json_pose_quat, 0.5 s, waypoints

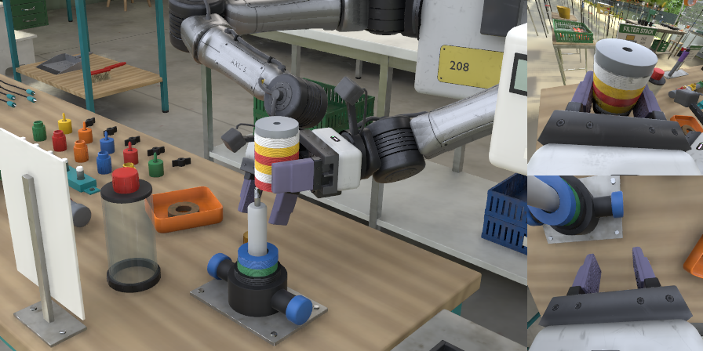R 535 -227 90, 42 -8 -90, -17 -99 1, 50. L 648 -151 223, 76 -65 0, -65 -76 0, 56. Base. Camera 1366 242 582, -79 -45 -41, -49 87 0
{"right": {"position": [0.535, -0.227, 0.090], "rotation": [0.021, 0.972, -0.082, 0.220], "gripper": 0.050}, "left": {"position": [0.648, -0.151, 0.223], "rotation": [0.246, 0.663, -0.244, 0.663], "gripper": 0.056}, "base": [0.000, 0.000, 0.000]}

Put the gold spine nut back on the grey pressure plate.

{"right": {"position": [0.494, -0.273, 0.054], "rotation": [0.000, 0.994, -0.108, -0.001]}, "left": {"position": [0.642, -0.182, 0.221], "rotation": [0.251, 0.661, -0.250, 0.661], "gripper": 0.052}}
